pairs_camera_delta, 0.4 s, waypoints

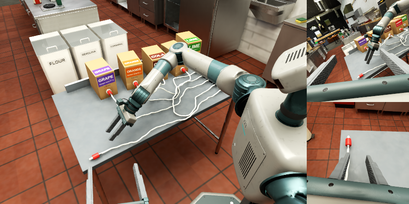R -218 163 1018, -61 74 27, -41 -59 70, 47. L -122 211 622, -26 -58 77, 94 4 35, 128. Base. Camera 881, -2 -75 -67

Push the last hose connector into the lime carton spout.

R: position x=-49 y=+59 z=-37 rotation rx=+0.8 ry=-6.9 rz=-5.8 | L: position x=+0 y=+0 z=+0 rotation rx=+0.1 ry=+0.0 rz=+0.1 | base forward=+0 left=+0 turn_left=+0.0
